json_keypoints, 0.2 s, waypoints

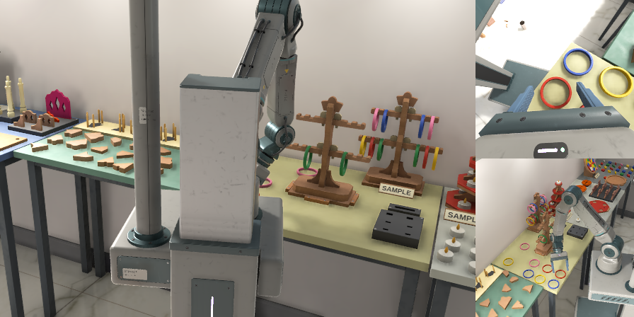R 365 4 46, -21 54 -82, 93 36 0, 86. Base. Camera -1018 -86 692, 93 6 -36, 8 -100 4
{"arm": {"points": [390.5, -60.5, 144.1, 315.8, -15.3, 46.1, 414.9, 23.1, 45.9]}, "base": [0.0, 0.0, 0.000]}

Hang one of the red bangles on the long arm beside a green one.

{"arm": {"points": [390.9, -60.3, 130.5, 316.2, -15.1, 32.5, 415.3, 23.2, 32.3]}}
